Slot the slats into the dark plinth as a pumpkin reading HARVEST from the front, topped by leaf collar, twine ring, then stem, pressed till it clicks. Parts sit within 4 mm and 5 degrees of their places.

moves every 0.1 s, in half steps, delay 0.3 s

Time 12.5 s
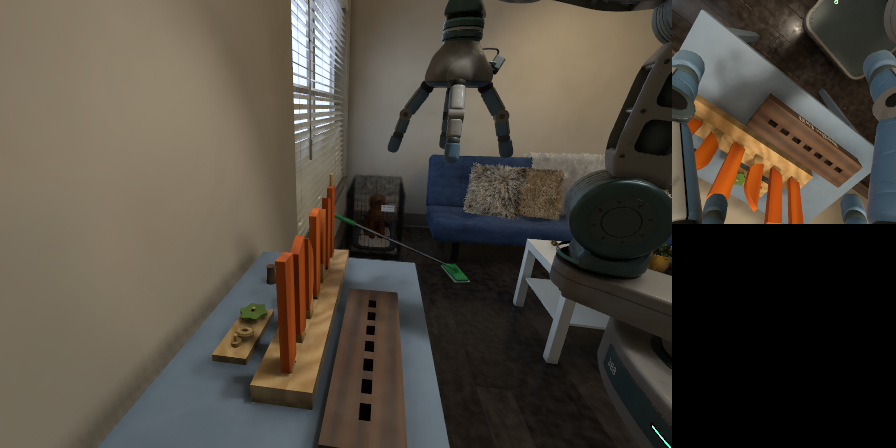C520 R548513397500600500475500403160t500407658i593500658m500593658r407500658e609467363

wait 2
R500502500e504490498
Re505480497
Re508472498
Re508468498
Re508464498
Re505464497
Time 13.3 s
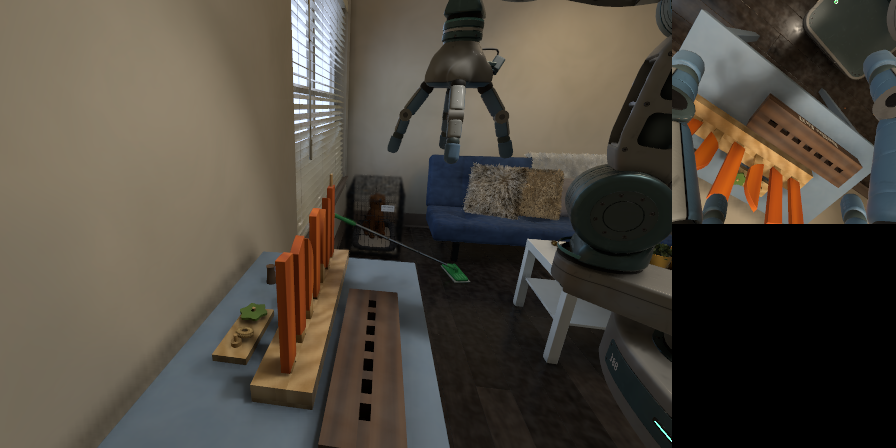C520 R548514397500600500475500403160t500407658i593500658m500593658r407500658e609464363

R500498500e503468496
Re503474496
hold
Re502490499
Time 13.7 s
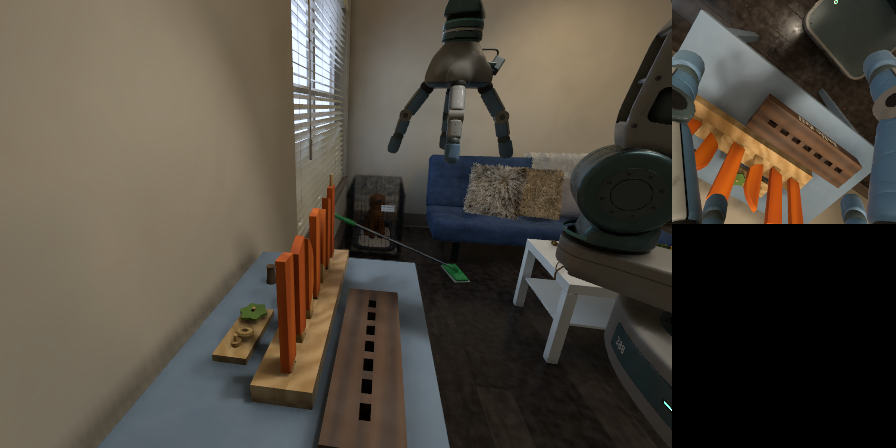C520 R548514397500600500475500403160t500407658i593500658m500593658r407500658e610456362

hold
hold
hold
hold
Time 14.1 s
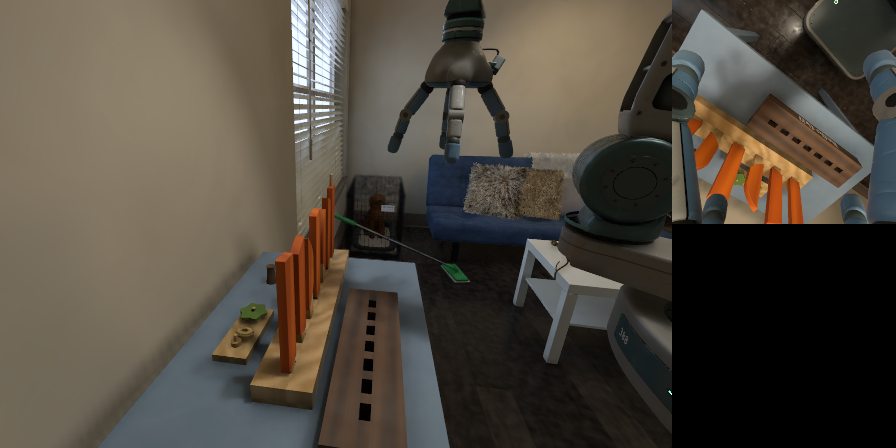C520 R548514397500600500475500403160t500407658i593500658m500593658r407500658e611454362

B503500502
B514500508
B528500517
B542501525
B551501531
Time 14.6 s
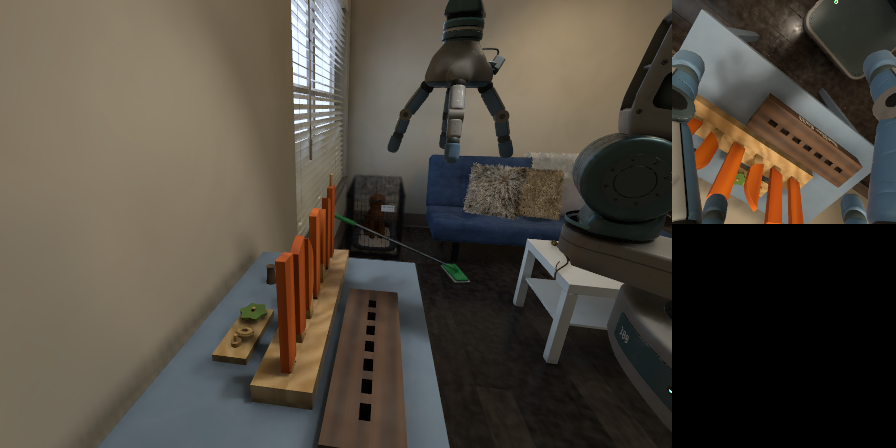C520 R547513397500600500475500403160t500407658i593500658m500593658r407500658e608454362

R497500499 B555502532
B553502531
B547501526
B536501518
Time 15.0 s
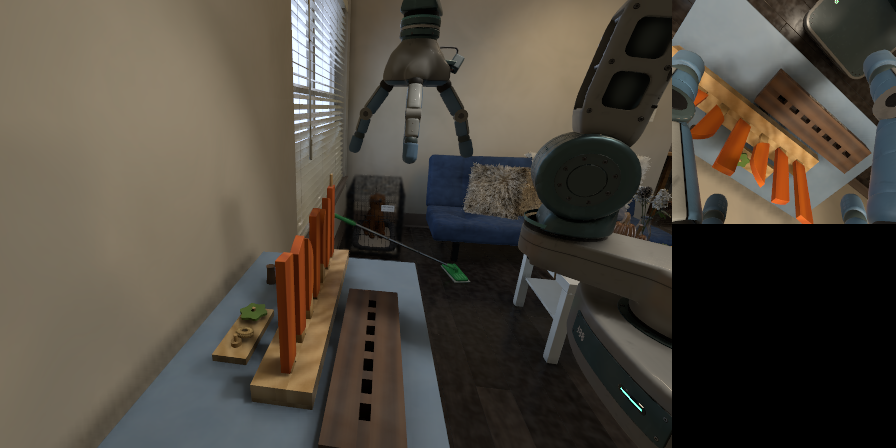C520 R523514394500600500483500402160t500407658i593500658m500593658r407500658e585454364

B521500511
hold
hold
hold
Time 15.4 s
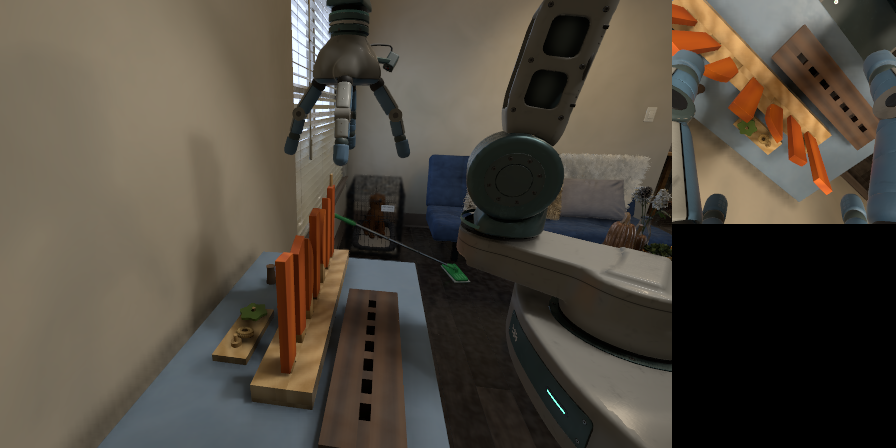C520 R500514389500600500490500400160t500407658i593500658m500593658r407500658e567454364

hold
hold
hold
hold
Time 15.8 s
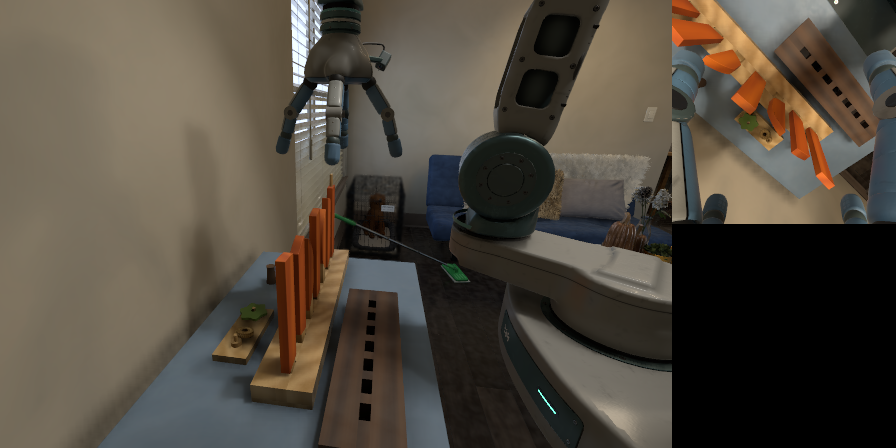C520 R500513389500600500490500400160t500407658i593500658m500593658r407500658e568454364

hold
R500500500500522500500t500511500i490500500m500490500r510500500
R500500500500548500500t500512500i488500500m500488500r512500500
R499500498500570500500t500511500i489500500m500489500r511500500
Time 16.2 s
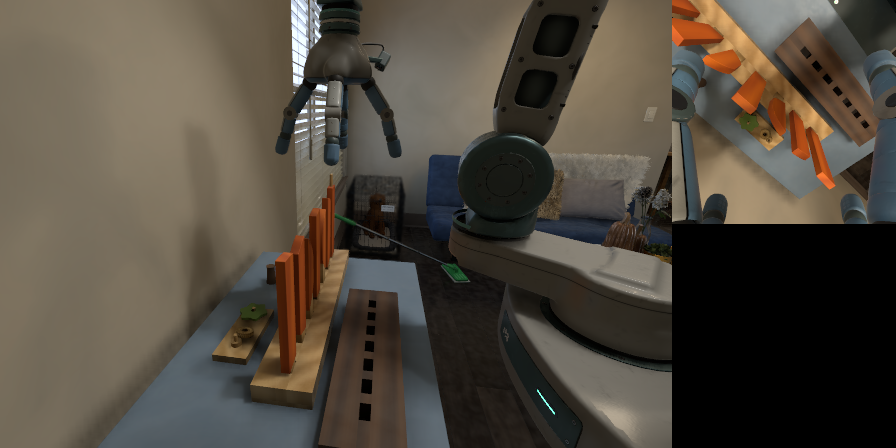C520 R500513389500600500490500400160t500407658i593500658m500593658r407500658e568454364

R500500500500586500500t500510499i490500499m500490499r510500499
R500500500500598500500t500511500i489500500m500489500r511500500
R500500500500606500500t500511500i489500500m500489500r511500500
R500500500500608500500t500512500i489500500m500489500r511500500
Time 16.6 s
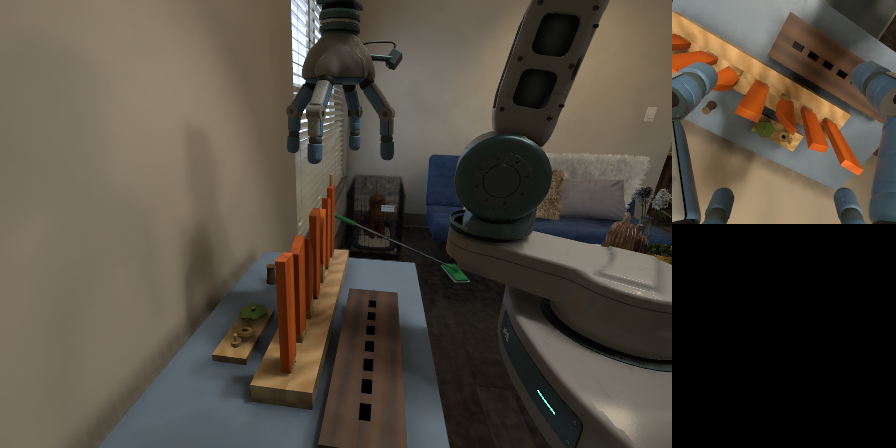C520 R500513389500600500438500421137t500423658i579500658m500579658r421500658e566454361

R500500500500608500500t500511500i489500500m500489500r511500500
R500502500498608501500t500511500i489500500m500489500r511500500
R500502500498608501500t500512500i489500500m500489500r511500500
R500500500498610501500t500512500i489500500m500489500r511500500
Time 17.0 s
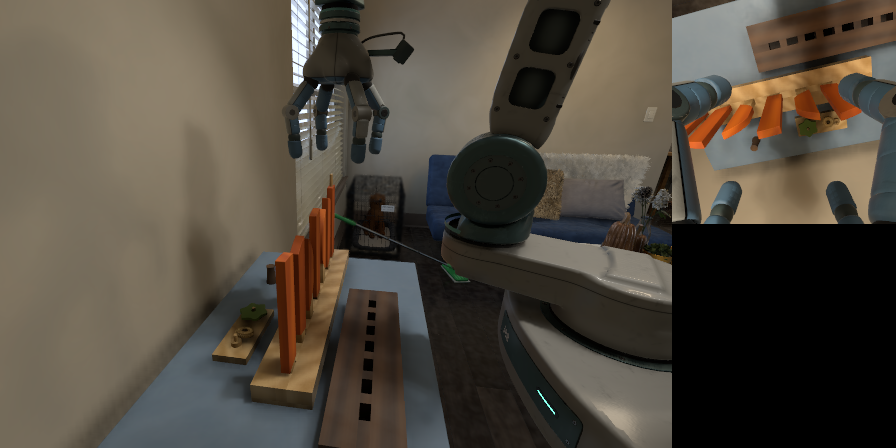C520 R500513389500600501402500479113t500435658i568500658m500568658r432500658e564454356

R500500500500608500500t500512500i489500500m500489500r511500500
R499500498500602500500t500512500i488500500m500488500r512500500
R499500498500594500500t500512500i488500500m500488500r512500500
R500500500500580500500t500513500i487500500m500487500r513500500
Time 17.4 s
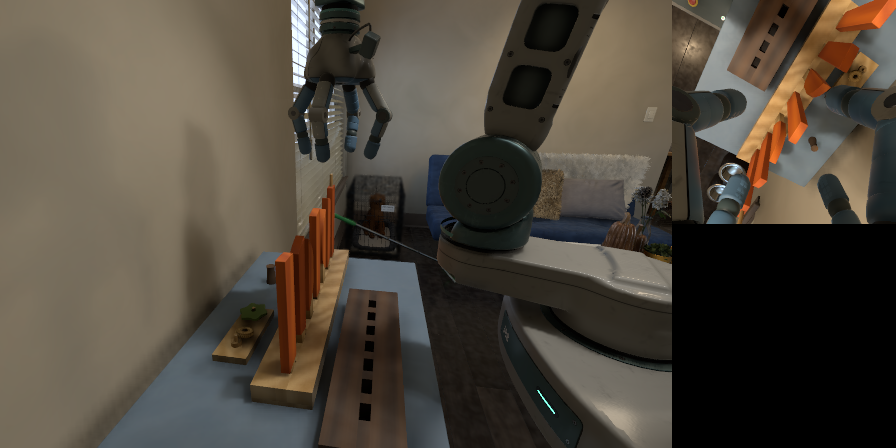C520 R500513389500600500417500555086t500450658i555500658m500555658r445500658e560454350

R500500504501564502500t500512500i487500500m500487500r513500500
R499502521501548502500t500506500i487500500m500487500r513500500
R499504538498534501500t500504499i495500499m500495499r505500499
R496504555498532501500t500512496i483500494m500483494r517500494
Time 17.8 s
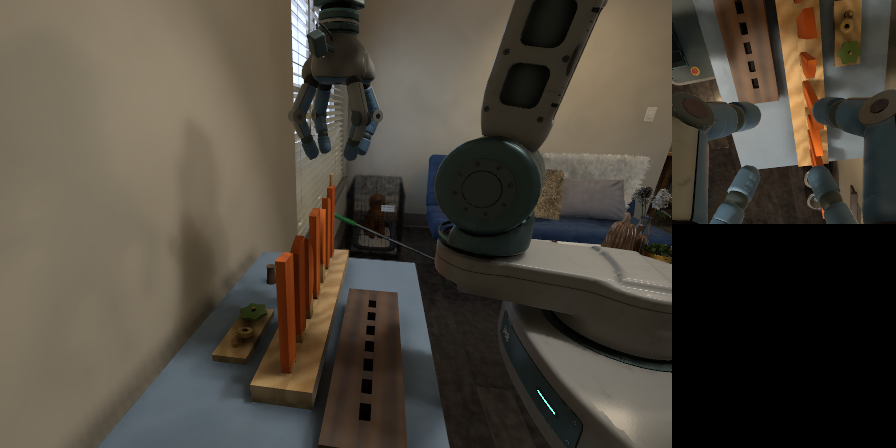C520 R500513389500600500462500593057t500465658i541500658m500541658r459500658e558454346

R495504564500534500500t500505499i493500498m500493498r507500498
R496504566500536500500t500508497i485500495m500485495r515500495
R496504566501536502500t500494502i505500503m500505503r495500503
R497504568501538502500t500494502
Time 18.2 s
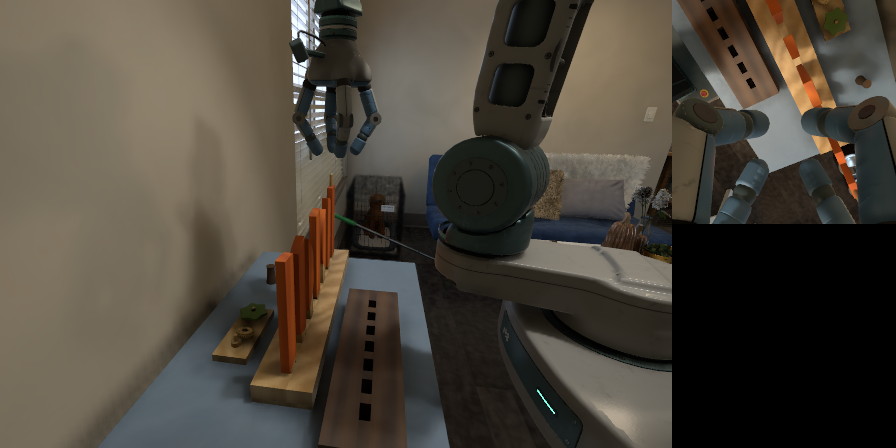C520 R500514399500600500487500599033t500475655i527500655m500527655r473500655e552453351

R496504566502538499500
R496504566502536499500
R496506566501536502500
R496506566501538502500
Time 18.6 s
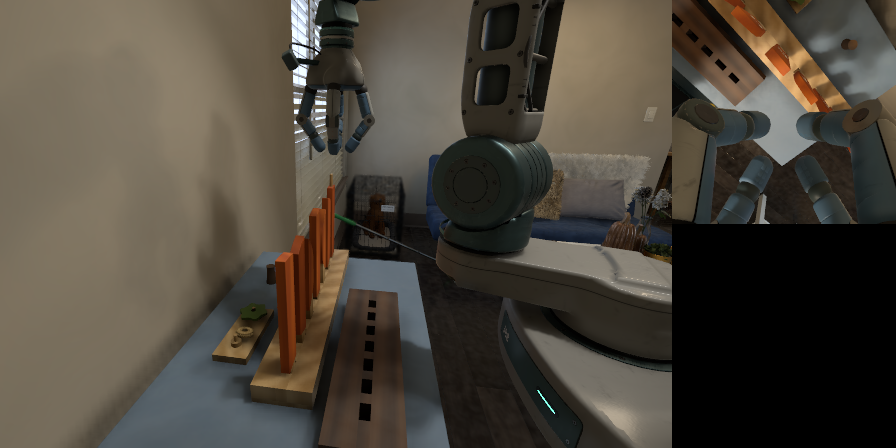C520 R499515414500600500515500599042t500469657i530500657m500530657r470500657e546453360

R496504566500538500500
R494504567502538499500
R494504567503536501500
R495508564501536502500
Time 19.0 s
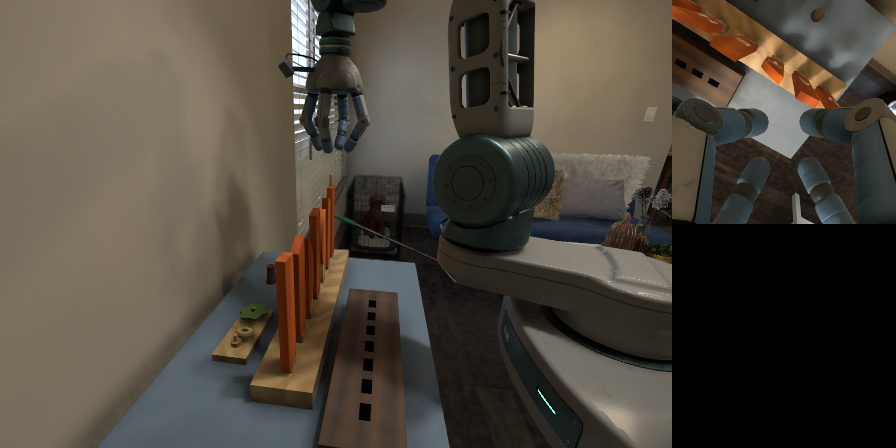C520 R498516428500600499541501591043t500469658i531500658m500531658r469500658e541455370

R497514563501538502500
R496528557500538500500
R498540546500536500500
R498546528503528501500
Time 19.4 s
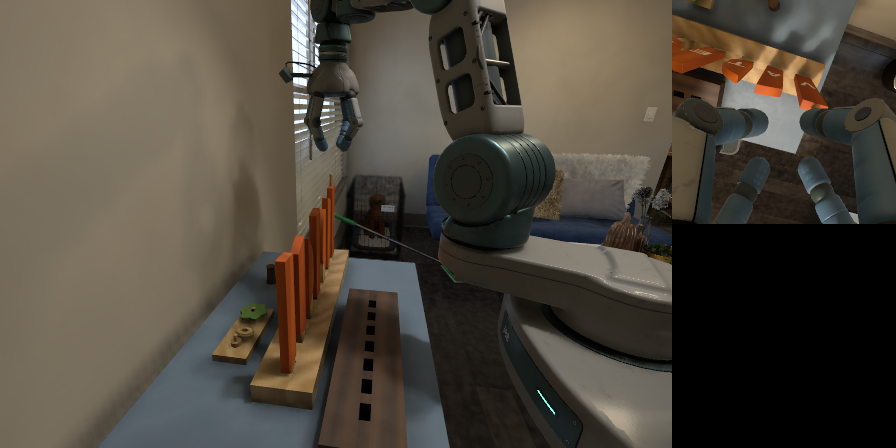C520 R497518441500600500565500576043t500469658i531500658m500531658r469500658e537459382

R498542514503518501500
R499526503
R500510500501502502500
hold
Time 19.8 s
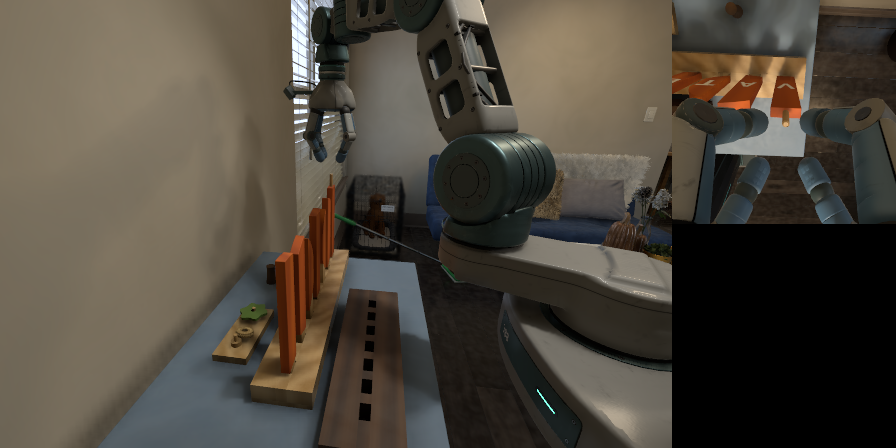C520 R497527448500600500579500561043t500469658i531500658m500531658r469500658e534462387

hold
hold
R500520500
R500544500
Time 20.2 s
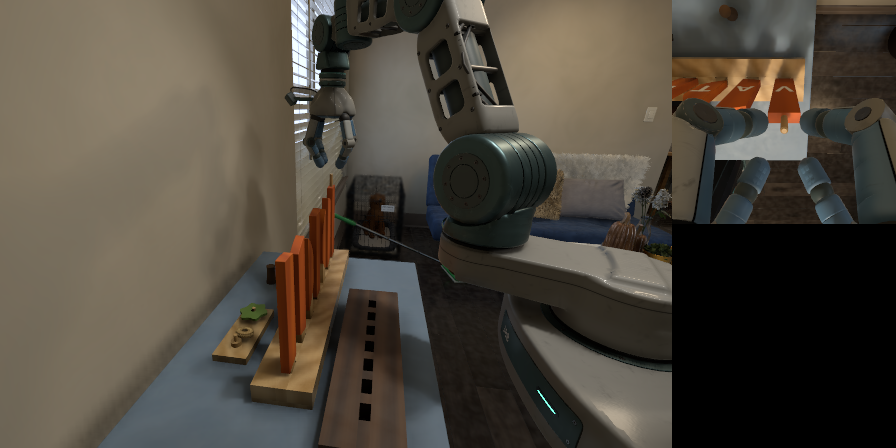C520 R497528448500600500580500560043t500469658i531500658m500531658r469500658e534461387

R500574500
R502590499499502498500t500506500i494500500m500494500r506500500
R502582499t500512500i487500500m500487500r513500500
R502560499t500512500
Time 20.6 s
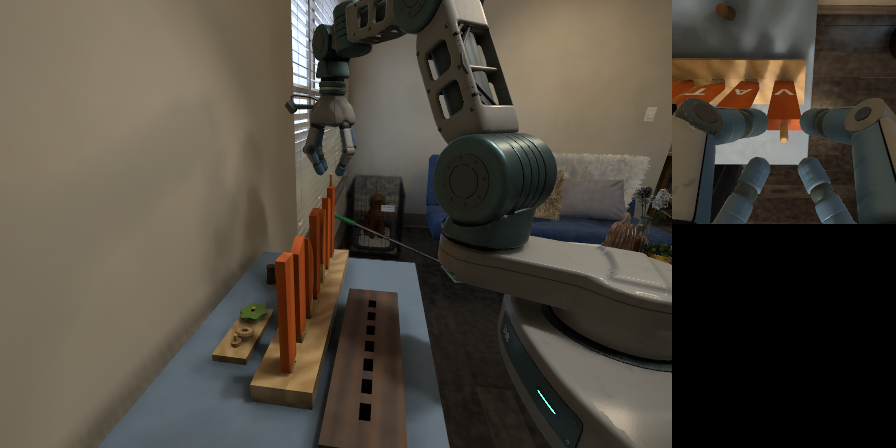C520 R497537448500600500580500560043t500469658i531500658m500531658r469500658e534462387

R502532499503500501500t500504499i496500499m500496499r504500499
Rt500507496i488500494m500488494r512500494
Rt500516491i475500485m500475485r525500485
Rt500524486i465500476m500464476r536500476
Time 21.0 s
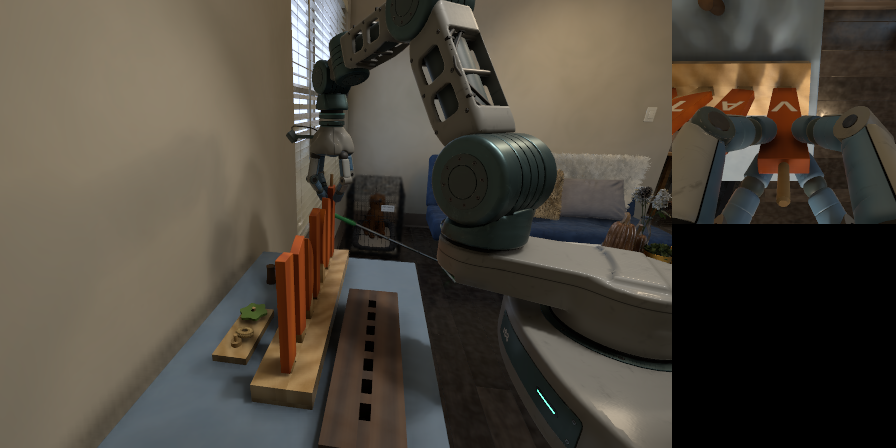C520 R497550448500600500580500560023t500479658i521500658m500521658r478500658e532464389

Rm500466477r534500477
Rt500521487i467500478m500467478r533500478
hold
Rt500521488
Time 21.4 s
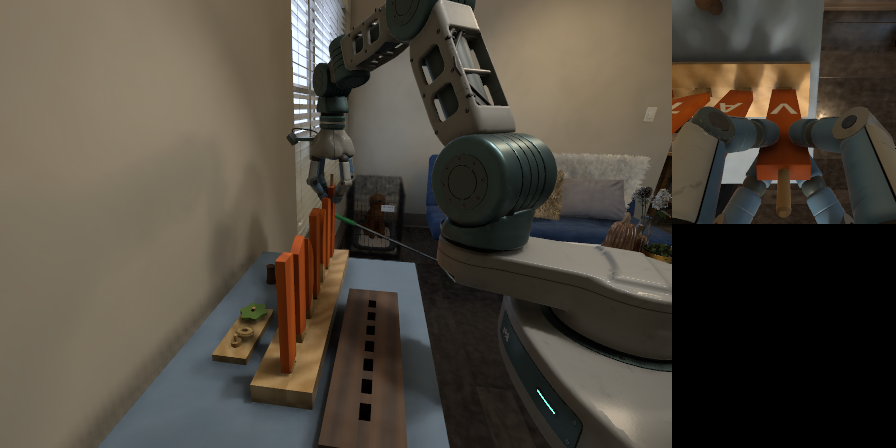C520 R497550448500600500580500560018t500481656i519500656m500519656r481500656e532464388

Re512494512
Re522490518
Re523492520
Re523494520
Re523496520
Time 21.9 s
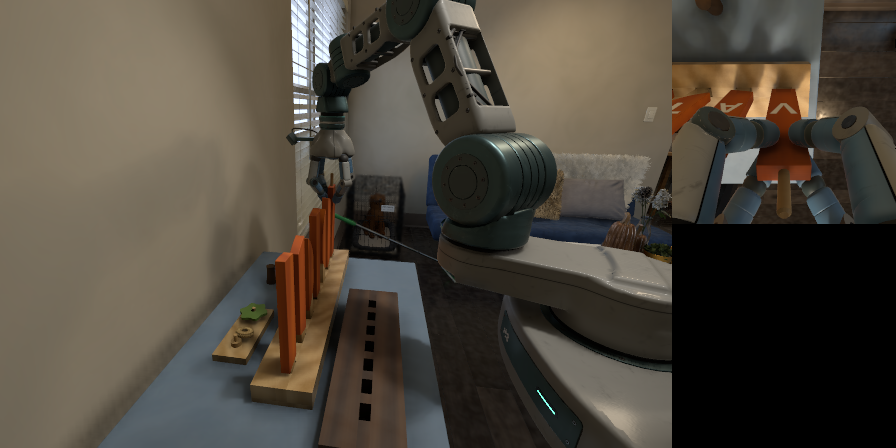C520 R497550448501600500580499560018t500482655i519500656m500519656r481500656e534463390

Re523498520
Re523500520
Re523500520
Re523502520
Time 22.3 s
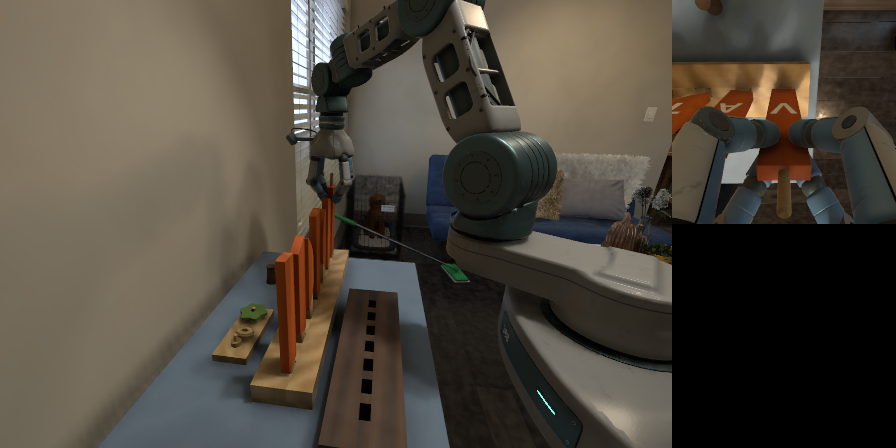C520 R497550448501600500580499560018t500482655i519500656m500519656r481500656e539462394

Re523504520
R500490500
R500472500e515498504
R497454499500496500500
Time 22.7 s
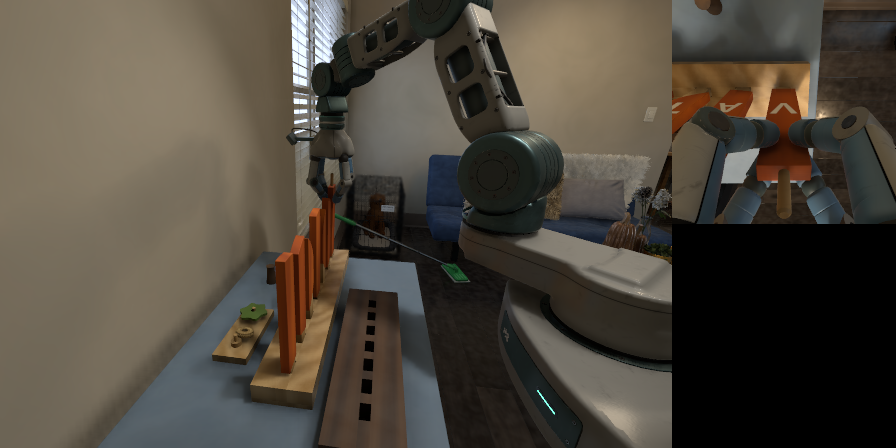C520 R497550448501600500580499560018t500482655i519500656m500519656r481500656e543462398

R500444500500492500500
R504444500498482501500
R510452497498470501500
R521464499500464500500
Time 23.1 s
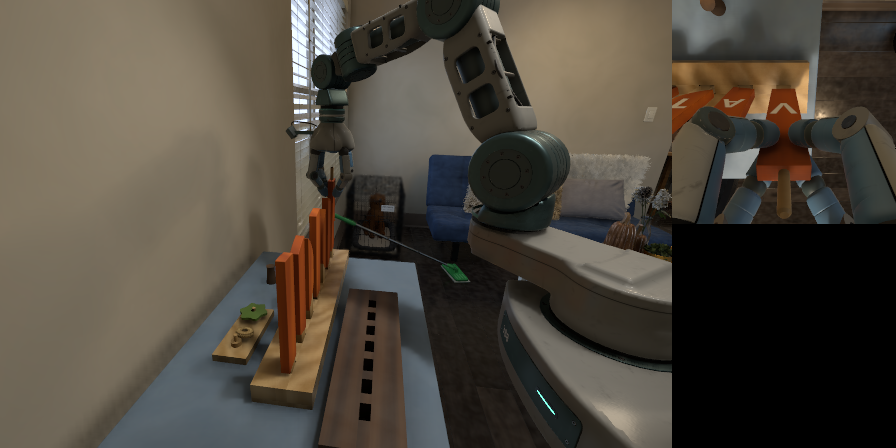C520 R497542448500600501579499562018t500482655i519500656m500519656r481500656e546461397

R535478494500462500500
R540490487499460498500
R537496476499460498500
R523498465500460500500
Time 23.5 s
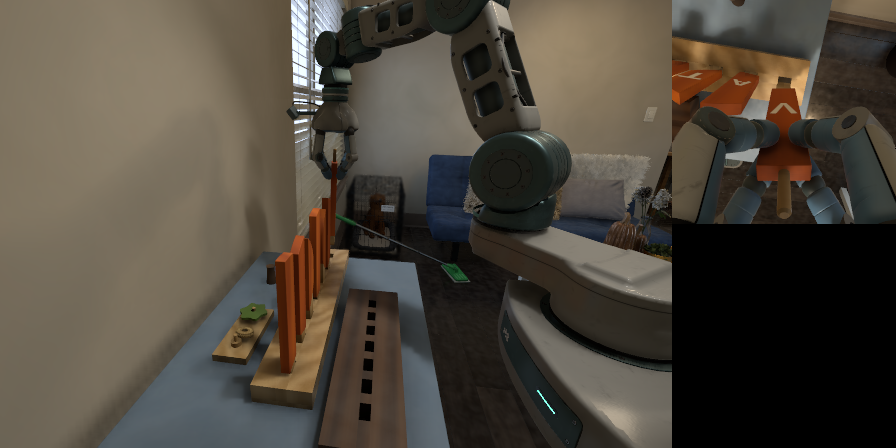C520 R500534448500600500564500577018t500482655i519500656m500519656r481500656e551459395

R510500457500462500500
R504500454499462498500
R499500452499460498500
R496498451500460500500
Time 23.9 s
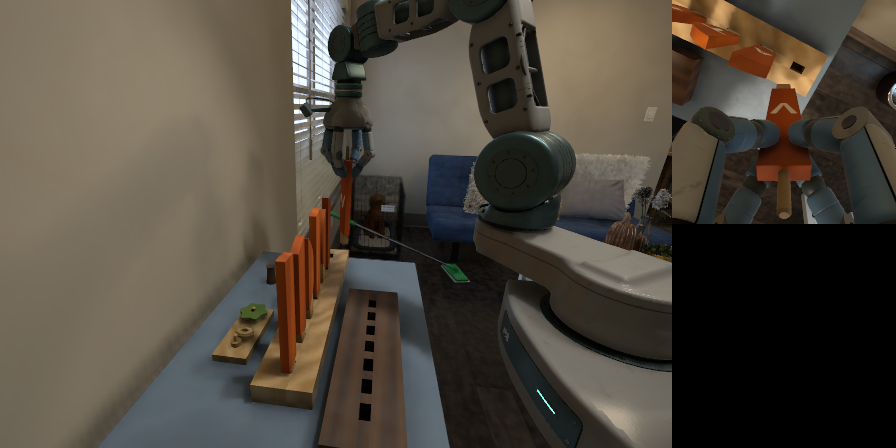C520 R507533441500600501536500593018t500482655i519500656m500519656r481500656e557456390

R497498453498462501500
R499500452498462501500
R499500452499460498500e522496485
R499500452499460498500
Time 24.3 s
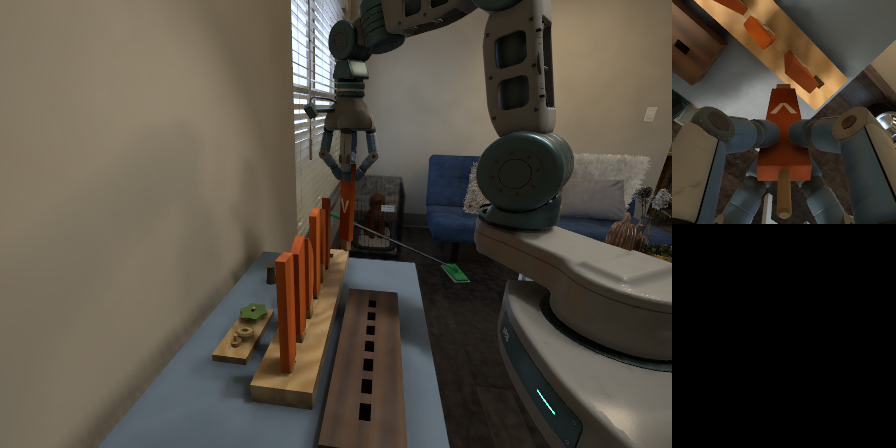C520 R507533432500600501511499599018t500482655i519500656m500519656r481500656e561455385

R499500452500460500500
R499500452498462501500
R499498452497462499500
R500500453499460498500
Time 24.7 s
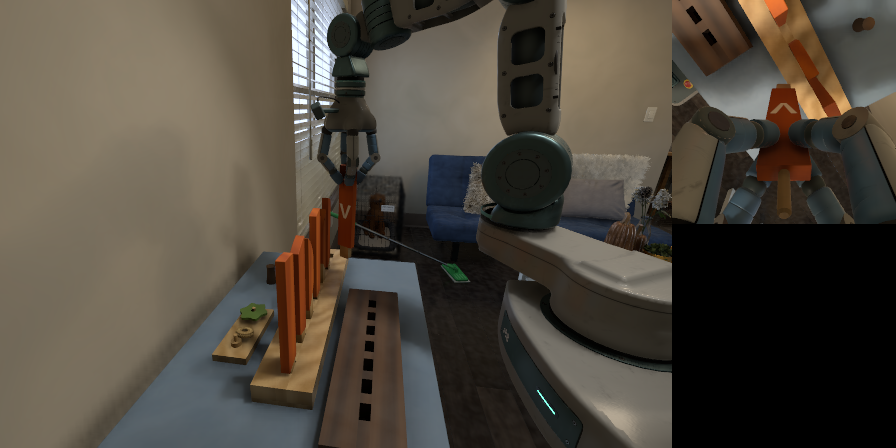C520 R506534421500600501479499598018t500482655i519500656m500519656r481500656e565454381

R497500453500460500500
R499500452500460500500
R499498452500462500500
R497500453500460500500
